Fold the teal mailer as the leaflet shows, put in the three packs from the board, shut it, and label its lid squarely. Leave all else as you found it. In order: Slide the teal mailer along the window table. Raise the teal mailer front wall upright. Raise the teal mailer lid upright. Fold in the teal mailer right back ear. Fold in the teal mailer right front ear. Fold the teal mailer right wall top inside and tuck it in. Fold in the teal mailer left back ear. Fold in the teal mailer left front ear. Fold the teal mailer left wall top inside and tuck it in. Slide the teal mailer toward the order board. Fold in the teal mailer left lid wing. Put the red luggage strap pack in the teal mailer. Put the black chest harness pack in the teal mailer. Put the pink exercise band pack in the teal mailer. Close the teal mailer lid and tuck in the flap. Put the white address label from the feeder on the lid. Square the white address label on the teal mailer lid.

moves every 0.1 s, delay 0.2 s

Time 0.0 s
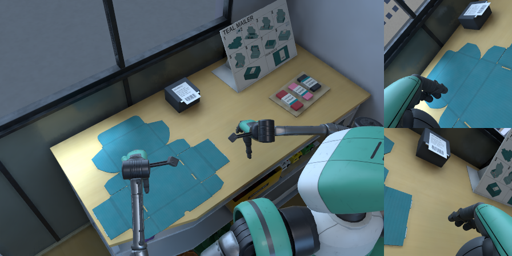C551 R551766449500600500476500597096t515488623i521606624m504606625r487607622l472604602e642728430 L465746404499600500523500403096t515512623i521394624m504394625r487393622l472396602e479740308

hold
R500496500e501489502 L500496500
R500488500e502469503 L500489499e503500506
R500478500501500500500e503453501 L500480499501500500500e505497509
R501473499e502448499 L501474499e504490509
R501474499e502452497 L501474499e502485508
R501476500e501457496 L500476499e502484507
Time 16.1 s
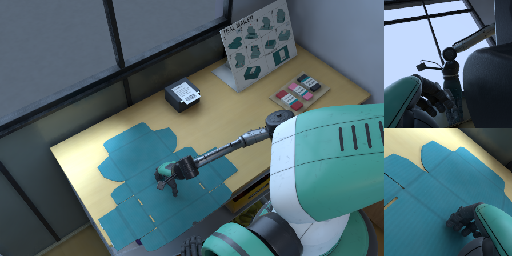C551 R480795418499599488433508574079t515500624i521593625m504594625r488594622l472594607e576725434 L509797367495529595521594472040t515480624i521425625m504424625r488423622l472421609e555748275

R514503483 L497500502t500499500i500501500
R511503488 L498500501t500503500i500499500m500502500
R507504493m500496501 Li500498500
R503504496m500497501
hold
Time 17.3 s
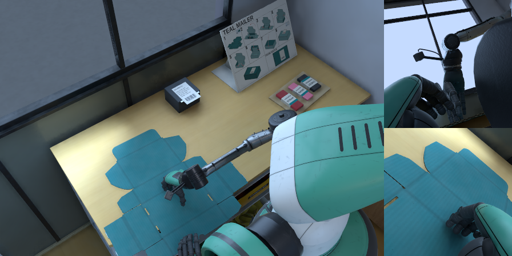C551 R487794410500599487433510574077t515500624i521593625m504590625r488594622l472594607e579726435 L506797369497529596521594472033t515476624i521429625m504427625r488428622l473426609e552750276

R515479516 L490501510t500498500i500503500m500503500r500504500l500504500
R519480521498500500500e522486517 L494500507500500500500t499499501i500504500m500504500r500504500l500504500
R521482526496501500500 L496500505t499502502i500502501m500504501r500505500l500505500
R522485534491503500500 L498501503t499499501i500504500m500504500
R522487541486504500500 Lt500496500i500504500m500504500r500505500l500504500
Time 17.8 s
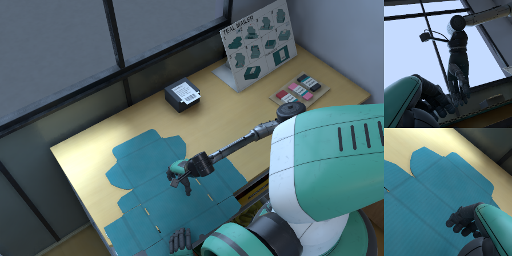C551 R493783416500599486433511573078t515500624i521593625m504593625r488594622l472594607e587721442 L500798375500529596519594472022t516470623i521435625m504432625r488434622l472433609e545754279

R522489547483504500500 Lt500495500i500504500m500505500l500503500
R522490548482505501500e535487509 Lt500495500i500504500m500505500r500502500l500504500
R522490549481505501500 Lt500496500i500504500m500505500r500499500l500503500
R522489549481505501500 Lt500496500i500505500m500505500l500505500
R522490548481505501500 L500500500t500496500i500505500m500505500l500505500
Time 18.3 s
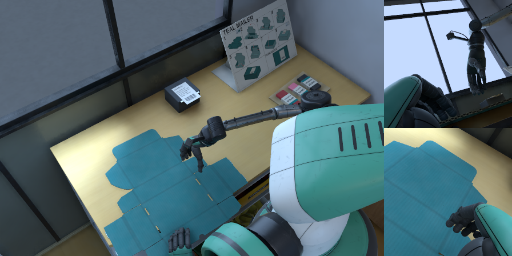C551 R504777436498593463438528573078t515500624i521593625m504593625r488594622l472594607e605715449 L499798376500529596519594471011t515466624i521441625m504439625r488439622l472439609e545754280

R521490546482505501500 Lt500496500i500505500m500500499l500501500
R517492537485504501500 Lt500495500i500505500m500499500
R513495526489503500500 Lt501490496i500505498m500504498r500502499l501502499
R506497513494502500500 Lt502479491i499511495m501509497r500503499
R502499504 Lt504470484i498518491m501512495r500504498
